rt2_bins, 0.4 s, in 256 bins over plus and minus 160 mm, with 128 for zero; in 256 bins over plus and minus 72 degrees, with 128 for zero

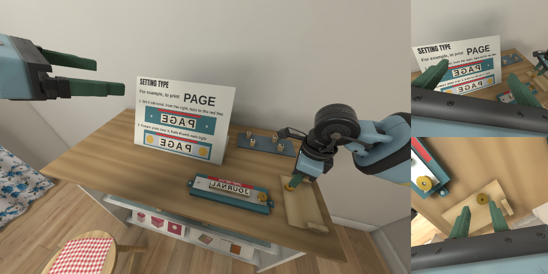R 459 -273 893, 0 -2 -100, 83 -56 1, 35. L 482 206 1190, 74 -56 -36, -65 -74 -17, 110. Base. Camera 213 2 1273, 75 2 -66, 2 -100 0

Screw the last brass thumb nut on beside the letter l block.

0 130 123 108 128 128 140 174 128 128 128 128 128 128 0 128 128 128
